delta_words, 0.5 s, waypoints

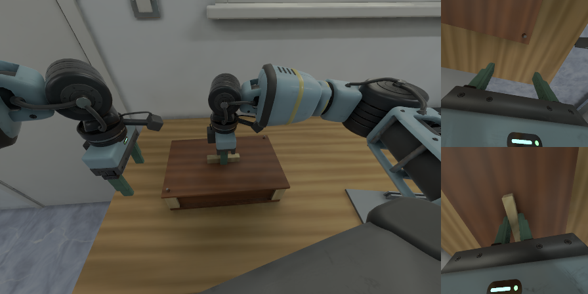R 9 375 326, -1 100 0, 9 0 -100, 18. L -207 314 222, -1 100 0, 8 0 -100, 81. Base. Head -18 45. Camera 485, 0 71 71, 100 0 0

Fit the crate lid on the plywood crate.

R near 1 open 21 L right 0 B500500500
